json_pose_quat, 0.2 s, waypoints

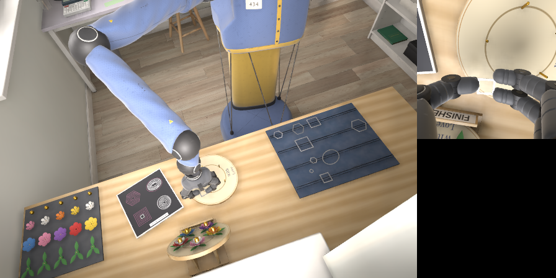R 793 -357 833, -2 1 -100, -38 92 2, 18, tips 0 -22 158, 15 18 159, -15 20 160. Base. Camera 1193 -225 1848, -53 -7 -84, 7 99 -13
{"arm": {"position": [0.793, -0.357, 0.833], "rotation": [0.008, 0.196, -0.981, -0.009], "gripper": 0.018, "thumb": [0.000, -0.022, 0.158], "index": [0.015, 0.018, 0.159], "middle": [-0.015, 0.020, 0.160]}, "base": [0.000, 0.000, 0.000]}

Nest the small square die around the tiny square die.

{"arm": {"position": [0.806, -0.411, 0.833], "rotation": [0.007, 0.209, -0.978, -0.005], "gripper": 0.016, "thumb": [0.000, -0.021, 0.158], "index": [0.015, 0.019, 0.160], "middle": [-0.015, 0.019, 0.160]}}
